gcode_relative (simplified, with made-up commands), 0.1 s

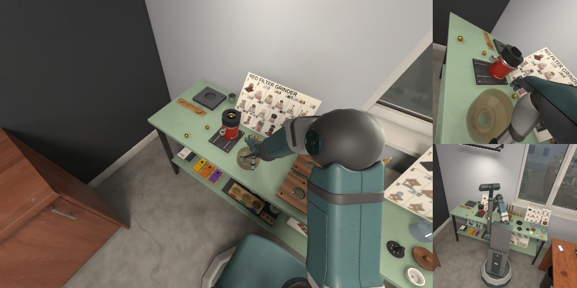R 465 363 126, 0 0 -100, 76 64 0, 96, tips 16 -32 111, 21 125 111, 4 126 113. Base. Head 37 54. Camera -2 216 861, 47 35 -81, 60 -80 0

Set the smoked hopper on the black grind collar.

G91 G1 X0.9 Y1.1 Z-8.9
